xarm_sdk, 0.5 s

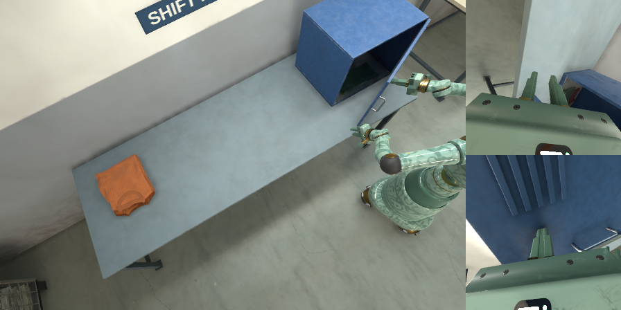R 525 251 362, 75 58 -34, -27 -20 -94, 0. L 423 437 96, 64 17 -75, 73 20 66, 24. Base. Camera -99 1213 1547, 40 -2 -92, -30 -95 -11
right.set_servo_cartesian([525.4, 251.2, 362.0, -109.6, 0.4, -52.5])
right.set_gripper_position(0)
left.set_servo_cartesian([423.2, 437.5, 95.6, 138.7, 0.2, 105.0])
left.set_gripper_position(189)
base.move(0.0, 0.0, 0.0)

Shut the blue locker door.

right.set_servo_cartesian([526.1, 251.2, 362.2, -109.7, 0.4, -52.5])
left.set_servo_cartesian([423.4, 437.6, 95.4, 138.7, 0.2, 105.0])
base.move(13.1, 7.7, 0.0)
